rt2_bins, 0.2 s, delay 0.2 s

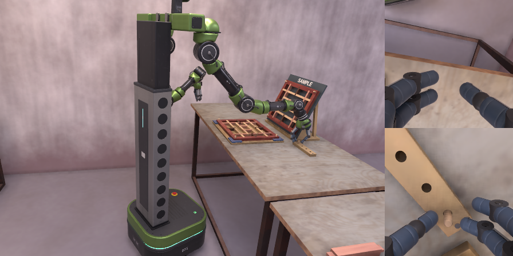R 669 -502 29, -1 6 -100, -60 80 5, 30, tips 0 -21 146, 12 34 147, -12 19 146. L 440 285 145, 14 3 -99, 28 96 7, 23, tips 0 21 145, 12 -20 147, -12 -19 146. Base. Camera -869 -1398 677, 57 75 -34, 81 -59 5

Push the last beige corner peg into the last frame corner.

0 128 128 128 128 128 128 204 128 130 129 128 128 128 128 127 128 128 128 128 128 128 128 208 128 128 128 128 128 128 128 128 128 128 128 128
